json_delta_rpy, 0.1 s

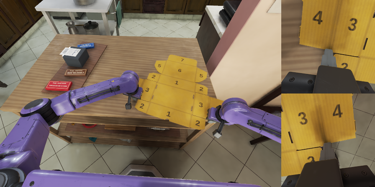R 404 -335 838, 25 -7 -97, -28 -96 0, 0. L 518 59 837, 25 -7 -97, -28 -96 0, 0. Base. Head 3 55. Camera 122 4 1452, 57 3 -82, 6 -100 0

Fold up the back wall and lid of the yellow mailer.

{}
